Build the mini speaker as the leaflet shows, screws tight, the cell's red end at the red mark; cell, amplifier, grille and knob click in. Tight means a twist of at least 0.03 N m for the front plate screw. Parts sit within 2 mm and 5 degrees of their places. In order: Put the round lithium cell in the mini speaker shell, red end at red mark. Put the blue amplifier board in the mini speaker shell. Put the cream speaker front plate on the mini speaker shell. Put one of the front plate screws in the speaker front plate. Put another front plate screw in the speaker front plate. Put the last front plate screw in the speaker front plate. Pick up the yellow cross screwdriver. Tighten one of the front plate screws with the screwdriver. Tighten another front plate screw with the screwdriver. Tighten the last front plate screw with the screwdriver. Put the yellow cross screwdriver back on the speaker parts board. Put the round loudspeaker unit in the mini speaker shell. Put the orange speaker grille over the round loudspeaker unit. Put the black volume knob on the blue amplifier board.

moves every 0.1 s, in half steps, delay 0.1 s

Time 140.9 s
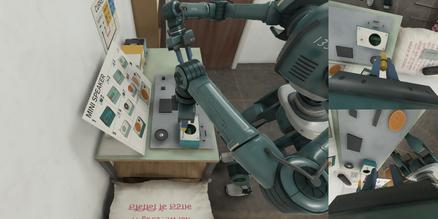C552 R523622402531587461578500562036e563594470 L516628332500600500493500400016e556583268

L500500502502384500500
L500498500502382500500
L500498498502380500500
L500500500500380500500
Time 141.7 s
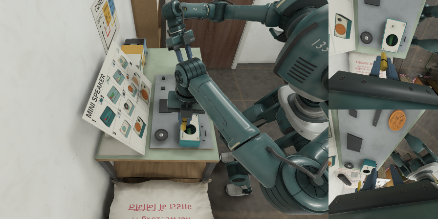C552 R523622402531587461578500562036e562595470 L516627332500600500599500512016e556583268

L500500500500380498500
L500500500500380498500
L500500500500380500500
L500500498500378500500
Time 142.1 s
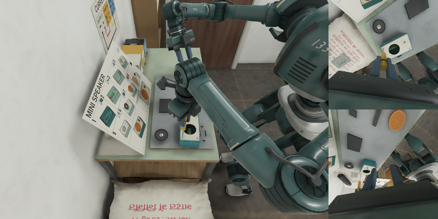C552 R523622402531587461578500562036e562595470 L516628332500600500554500584016e556583268

L500500500500380500500
L500500500500380500500e500494500
L500500500500380500500
L500500500500380500500
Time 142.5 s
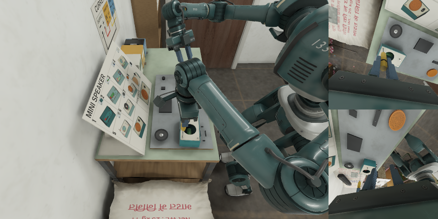C552 R523622402531587461578500562036e563595470 L516628332500600500468500595016e556583268

L500500500502382500500
L500500502502380500500
L502500500500380498500
L502500500500388498500
